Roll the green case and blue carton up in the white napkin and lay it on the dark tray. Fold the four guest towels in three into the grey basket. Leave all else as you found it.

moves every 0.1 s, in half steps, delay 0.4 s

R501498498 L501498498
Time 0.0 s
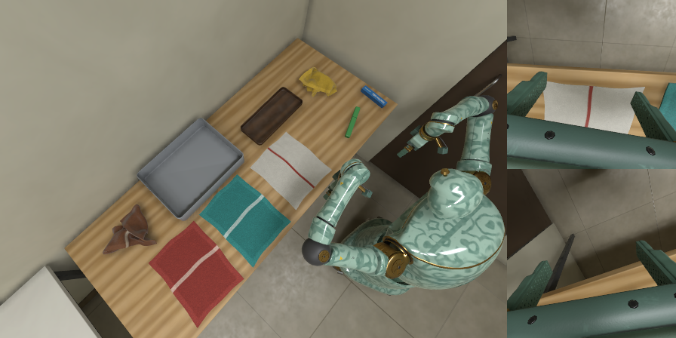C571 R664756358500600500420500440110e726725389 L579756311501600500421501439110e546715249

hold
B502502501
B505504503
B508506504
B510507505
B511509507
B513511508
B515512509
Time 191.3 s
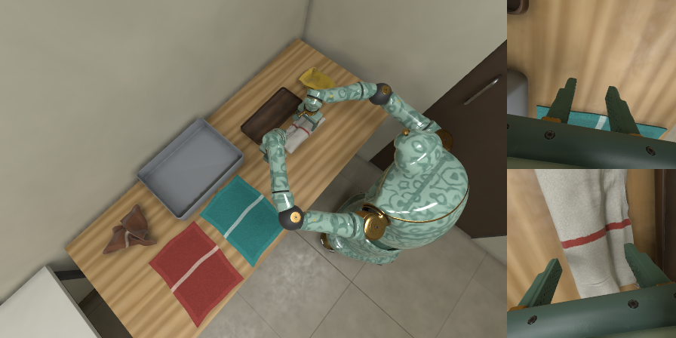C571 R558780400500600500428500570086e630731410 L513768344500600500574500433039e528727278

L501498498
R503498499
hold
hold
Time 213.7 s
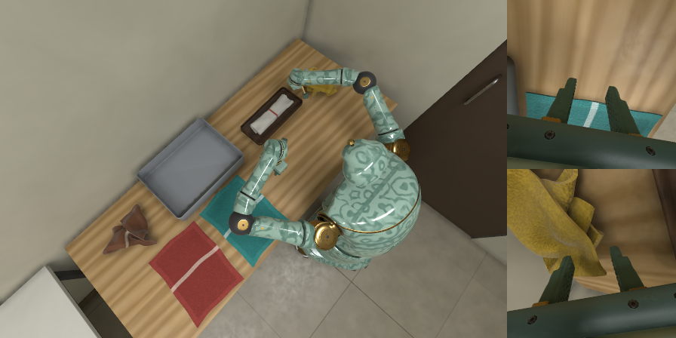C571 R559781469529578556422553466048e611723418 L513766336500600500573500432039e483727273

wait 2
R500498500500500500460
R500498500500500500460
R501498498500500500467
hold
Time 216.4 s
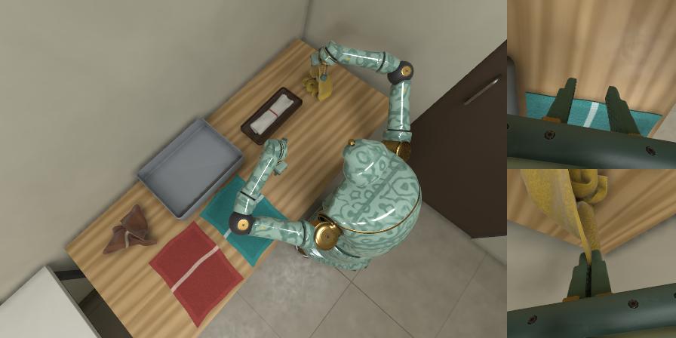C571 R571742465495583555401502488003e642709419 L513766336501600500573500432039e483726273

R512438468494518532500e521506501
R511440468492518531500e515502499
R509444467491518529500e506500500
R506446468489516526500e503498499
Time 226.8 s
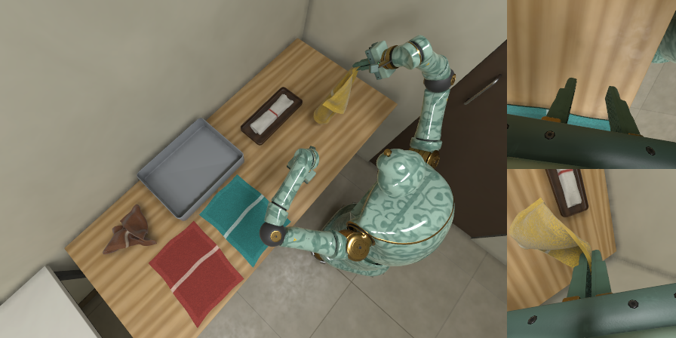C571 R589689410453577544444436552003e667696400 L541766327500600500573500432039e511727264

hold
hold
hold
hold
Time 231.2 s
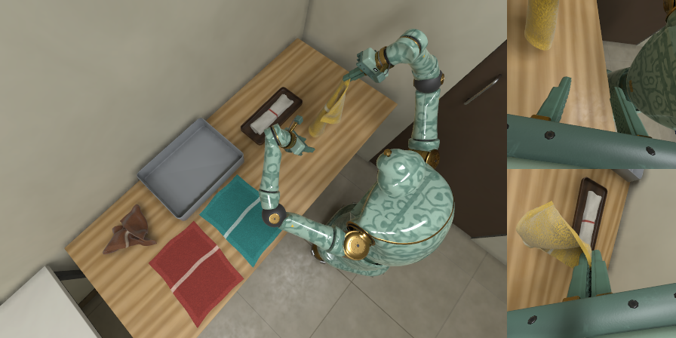C571 R578690396441580510421440514003e659698401 L550738355570568519547475416056e513735281

R489498482501480504500 L510462533513504475500
R489498482501480504500 L509464530514502477500
R490498484501484504500 L509470524511500480500
R494498487501488504500 L508478515507500485500
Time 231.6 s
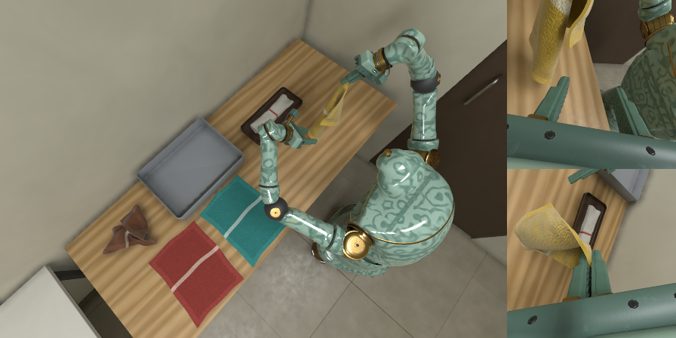C571 R576690392438579501421438503003e657700402 L552730362582552522540475412059e515737287

R498498493 L504488508504500493500
hold
hold
hold
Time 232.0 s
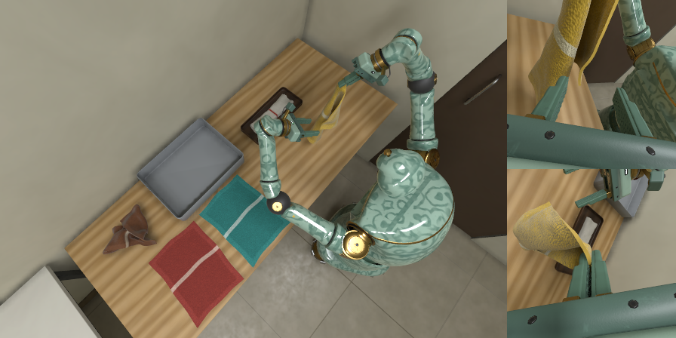C571 R573689389436577494423436493003e655701403 L553723368590537525535476409059e518739293

hold
hold
hold
hold
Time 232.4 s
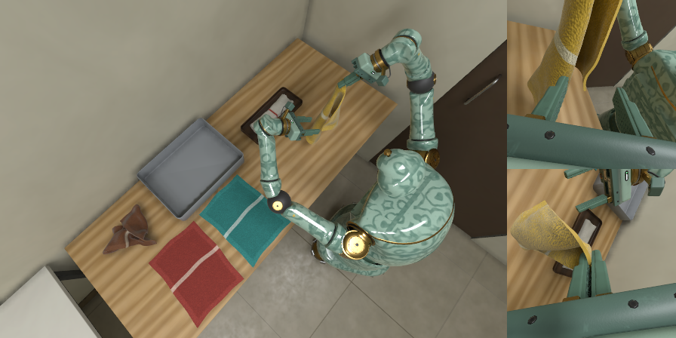C571 R573689389436576493424435491003e655702403 L553722368590535525534477409059e519739294

hold
hold
hold
hold
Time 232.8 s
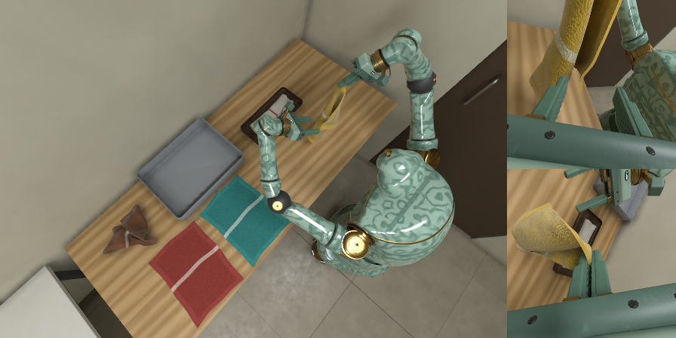C571 R573689389436576493424436491003e655702403 L553722368590535525534477409059e519739294

hold
hold
hold
hold
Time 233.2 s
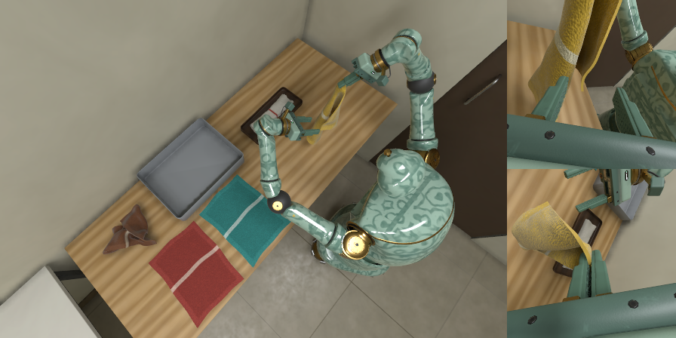C571 R573689389436576493424436491003e655702403 L553723368590535525534477409059e519739294

hold
hold
hold
hold
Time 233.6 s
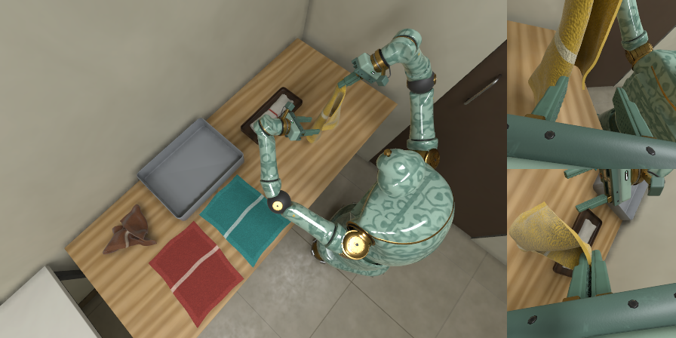C571 R573689389436576493424436491003e655702403 L553723368590535525534477409059e519739294

hold
hold
hold
hold
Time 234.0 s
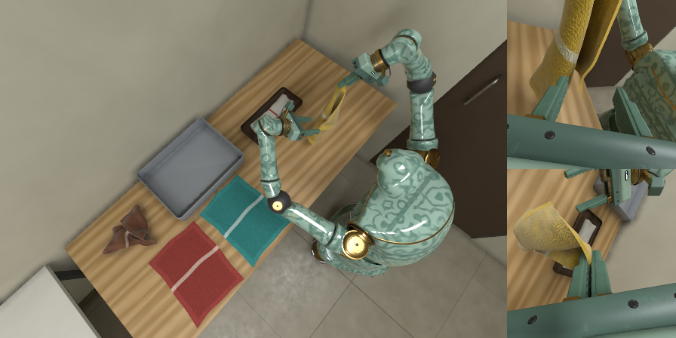C571 R573689389436576493424436491003e655702403 L553723368590535525534477409059e519739294

hold
hold
hold
hold
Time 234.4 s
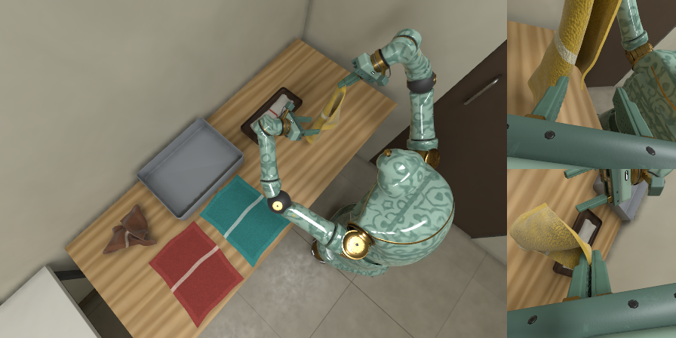C571 R573689389436576493424436491003e655702403 L553723368590535525534477409059e519739294

hold
hold
hold
hold
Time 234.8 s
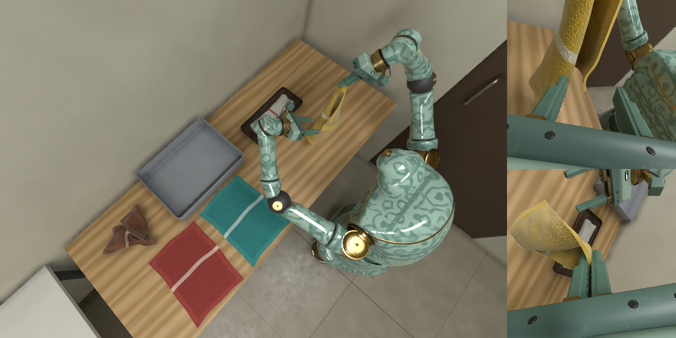C571 R573689389436576493424436491003e655702403 L553723368590535525534477409059e519739294

hold
hold
hold
hold
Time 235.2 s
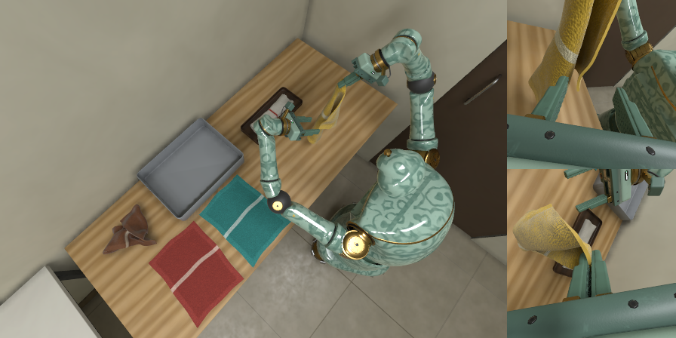C571 R573689389436576493424436491003e655702403 L553723368590535525534477409059e519739294

hold
hold
hold
hold
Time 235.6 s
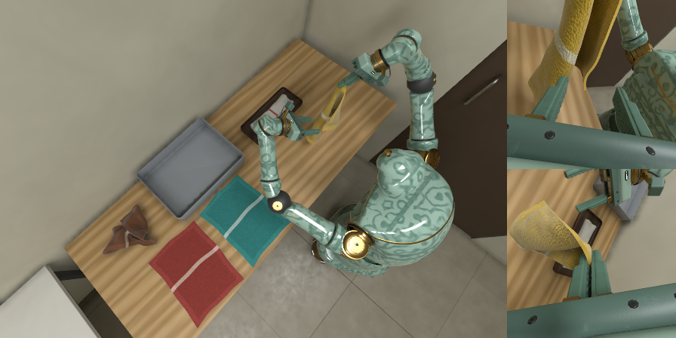C571 R573689389436576493424436491003e655702403 L553723368590535525534477409059e519739294

hold
hold
hold
hold
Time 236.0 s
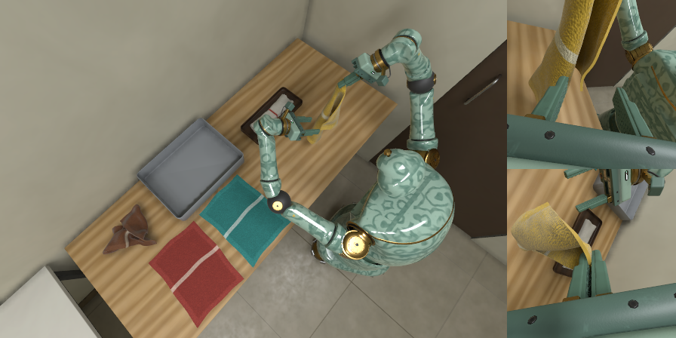C571 R573689389436576493424436491003e655702403 L553723368590535525534477409059e519739294

hold
hold
hold
hold
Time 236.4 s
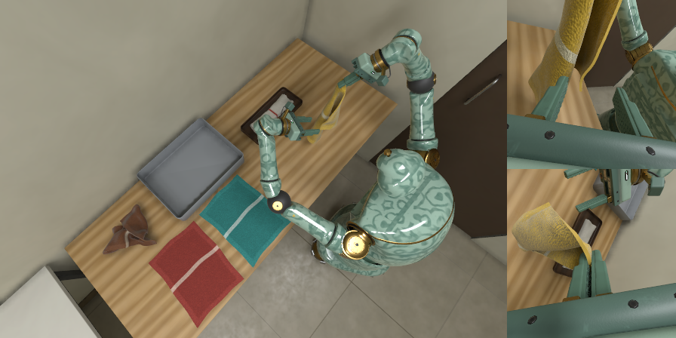C571 R573689389436576493424436491003e655702403 L553723368590535525534477409059e519739294

hold
hold
hold
hold
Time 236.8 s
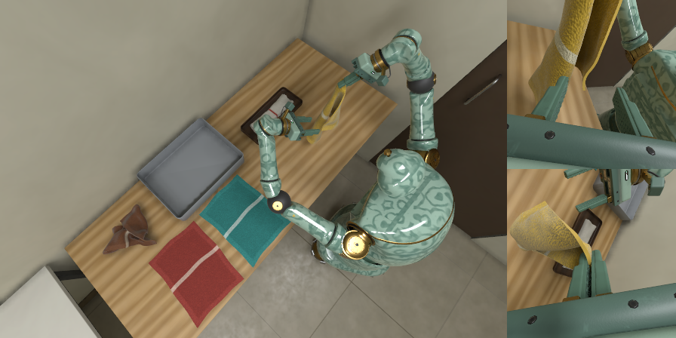C571 R573689389436576493424436491003e655702403 L553723368590535525534477409059e519739294

hold
hold
hold
L512504502500500500497
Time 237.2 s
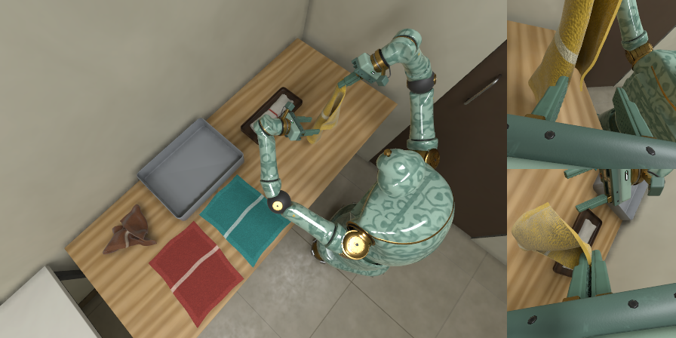C571 R573689389436576493424436491003e655702403 L553723368590535525534477409059e519739294

L524512504500500500489
L534520507
L541522509500502500493
L545526511
L545526511500500500492
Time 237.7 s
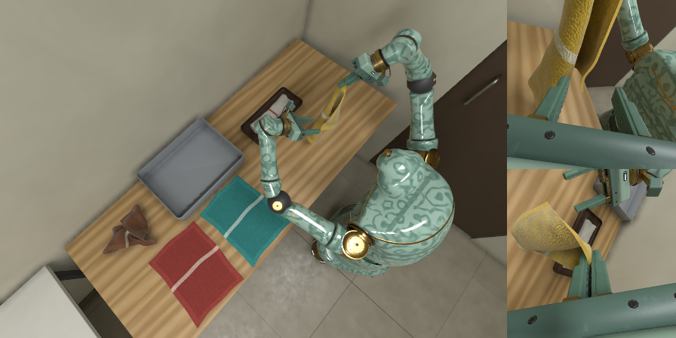C571 R573689389436576493424436491003e655702403 L555723369590535525534477409048e519740294

L545526511
L543524510502500501497
L535520507
L525512506
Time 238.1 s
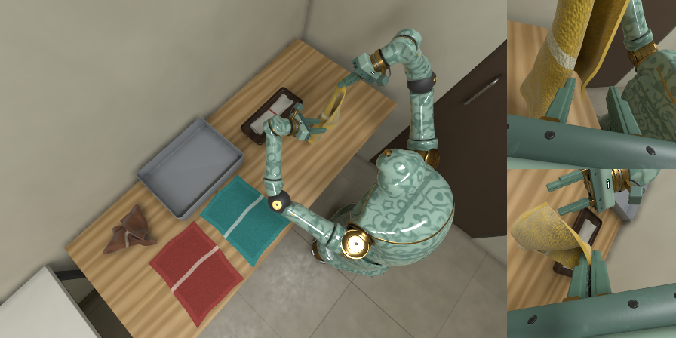C571 R573689389436576493424436491003e655702403 L563729371590535524534476409033e519744296

L512504502
L504500499
L501500498
hold
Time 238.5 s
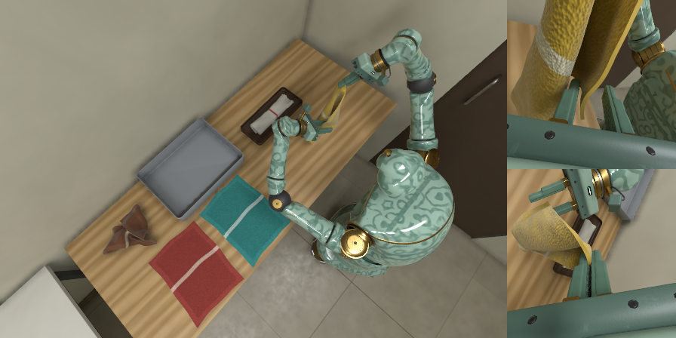C571 R573689389436576493424436491003e655702403 L571733373590535525534477409030e520750298

hold
hold
L501498498500500500470
hold
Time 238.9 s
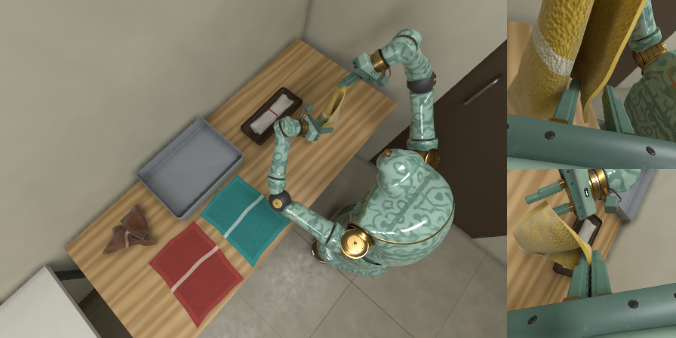C571 R573689389436576493424436491003e655702403 L572734374590535525534477409030e520750298

hold
hold
hold
hold
